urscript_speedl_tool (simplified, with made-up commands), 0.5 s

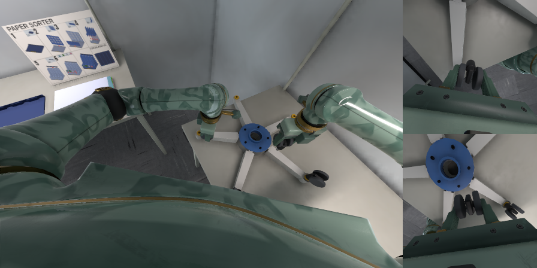R 301 449 201, 0 100 -3, 100 0 4, 46. L 32 495 261, 1 100 0, -23 0 -97, 46. Base. Camera 617, 0 89 46, 100 0 0

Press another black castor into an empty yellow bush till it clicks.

right: speedl(in_tool([0.000, 0.000, 0.000, 0.00, 0.00, 0.00]), a=5)
right: rq_move(171)
left: speedl(in_tool([0.000, 0.000, 0.000, 0.00, 0.00, 0.00]), a=5)
left: rq_move(171)
set_base([0.070, 0.079, 0.247])
